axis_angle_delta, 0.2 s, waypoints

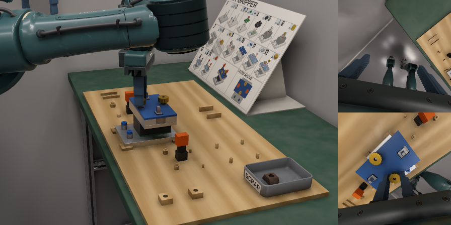R 399 -265 109, 0 0 -100, -89 -45 0, 24. L 489 169 255, 0 0 -100, 0 -100 0, 110. Base. Camera -336 -853 484, 75 52 -40, 57 -82 1

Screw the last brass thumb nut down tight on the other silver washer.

right position: 0.0 0.1 0.0; rotation: 0.02 0.01 -1.00 29.9; gripper: 1.6
left position: 0.0 0.0 0.0
base: 0.0 0.0 0.0
